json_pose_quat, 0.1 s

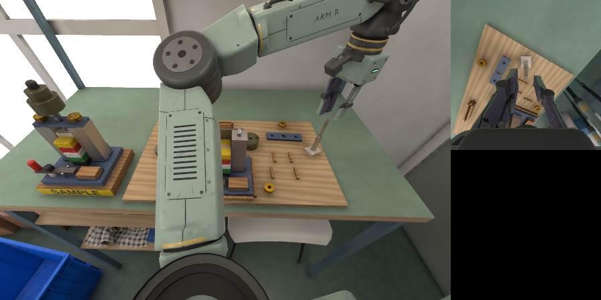R 536 -408 170, 0 0 -100, -99 -17 0, 28. Base. Head -17 47. Camera 232 -24 453, 65 -20 -73, -30 -95 0
{"arm": {"position": [0.536, -0.408, 0.170], "rotation": [0.000, 0.764, -0.645, 0.001], "gripper": 0.028}, "base": [0.000, 0.000, 0.000], "head": [-0.303, 0.816]}

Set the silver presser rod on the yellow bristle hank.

{"arm": {"position": [0.536, -0.409, 0.142], "rotation": [0.000, 0.765, -0.644, 0.001]}}
